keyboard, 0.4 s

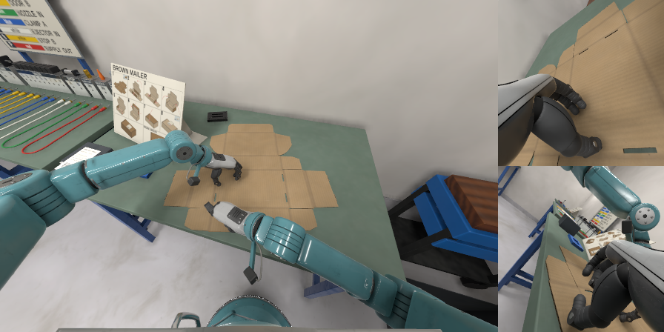R -88 469 202, -38 89 26, -72 -46 52, 19, tips 11 24 105, 17 73 107, 6 44 74. L -78 485 360, 0 100 1, -89 1 -46, 52, tips 15 -13 124, 22 -80 125, 4 -81 125. Base. Head 0 49. Camera 1302, 0 75 66, 100 0 0

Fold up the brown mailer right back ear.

R> a1 r21 w15 i5 l2 z3 thumb 4 -3 1 L> w1 x2 index 0 1 0
